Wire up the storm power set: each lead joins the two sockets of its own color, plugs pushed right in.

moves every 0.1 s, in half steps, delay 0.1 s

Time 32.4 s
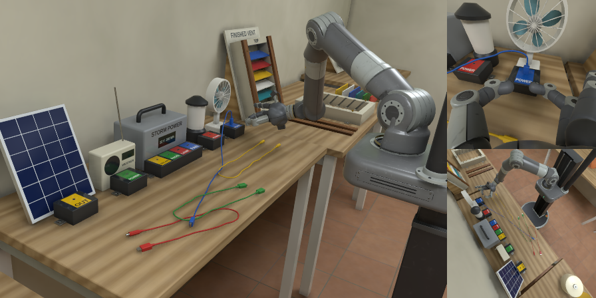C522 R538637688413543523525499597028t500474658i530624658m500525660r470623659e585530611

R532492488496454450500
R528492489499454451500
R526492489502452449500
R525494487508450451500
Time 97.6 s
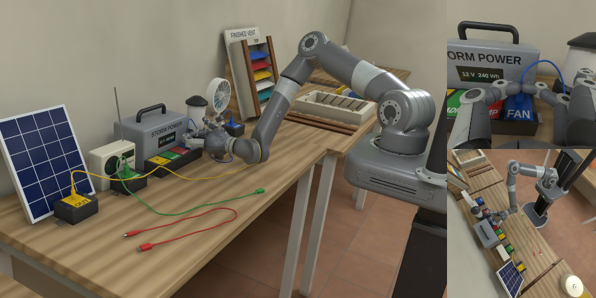C522 R478637628414505550550497586006t500484657i530615665m500513659r470618663e581549617

R504498498512500493500t500495500i500505496m500505500r500505496
R522494486509500495500i500505495m500501500
R546492471503500496500i500505495
R568488462495500491500i500503497e526460502
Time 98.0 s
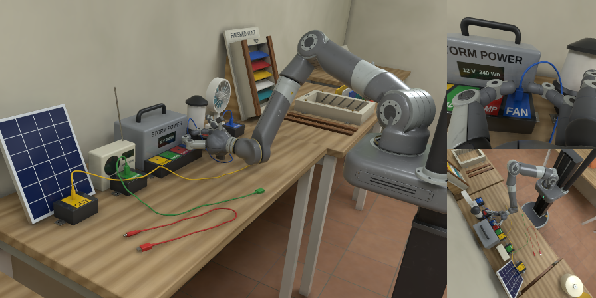C522 R481636626414505550550490586021t500477657i530621660m500521660r470624657e583546618

R578484459489498483500t500496500i500505496m500504500e536432495
R570480465486492474500r500502498e556406490
R559478475482486466500e576390480
R551476482481482465500e578380463
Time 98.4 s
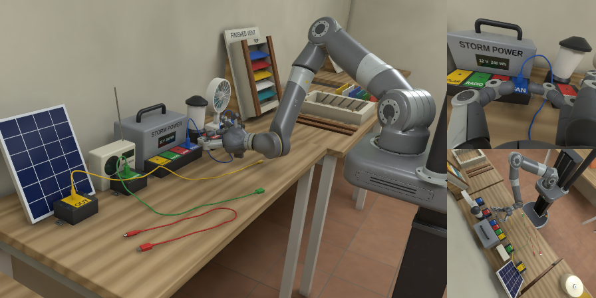C522 R496633618414522546545490589027t500474657i530624658m500524660r470623659e594528615

R541474487483480464500e564378441
R529472491486480465500e552384427
R526472498487480464500
R524472503488480465500
